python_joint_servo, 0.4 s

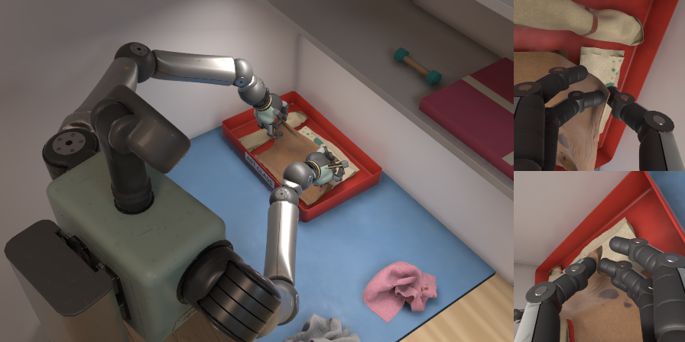R joints 27 -8 -39 75 26 -45 149, 744 58 117, 85 14 -50, -29 -67 -68, 0, tips 0 -12 146, 23 19 146, 0 6 145, -23 20 146. L joints 92 36 -113 73 -43 -12 -55, 767 280 125, 54 -1 -84, 84 -2 54, 0, tips 0 13 146, 23 -21 147, 0 -2 139, -23 -32 147. Torso joints 771. Base. Camera -284 -606 1349, 50 47 -73, 69 -73 1
right.servo_j([0.476, -0.131, -0.677, 1.309, 0.451, -0.784, 2.595])
right.gripper.move(0.000)
right.move_thumb(0.000, -0.012, 0.146)
right.move_index(0.023, 0.019, 0.146)
right.move_middle(0.000, 0.006, 0.145)
right.move_ring(-0.023, 0.020, 0.146)
left.servo_j([1.607, 0.636, -1.970, 1.270, -0.754, -0.206, -0.962])
left.gripper.move(0.000)
left.move_thumb(0.000, 0.013, 0.146)
left.move_index(0.023, -0.021, 0.147)
left.move_middle(0.000, -0.002, 0.139)
left.move_ring(-0.023, -0.032, 0.147)
torso.move(0.771)
base.move(0.000, 0.000, 0.000)

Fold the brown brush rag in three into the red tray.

right.servo_j([0.478, -0.131, -0.678, 1.315, 0.455, -0.791, 2.592])
right.move_thumb(0.000, -0.008, 0.144)
right.move_middle(0.000, -0.002, 0.141)
left.servo_j([1.512, 0.666, -1.780, 1.258, -0.832, -0.278, -1.059])
left.move_thumb(0.000, 0.008, 0.144)
left.move_middle(0.000, 0.005, 0.135)
left.move_ring(-0.023, -0.033, 0.147)
torso.move(0.769)
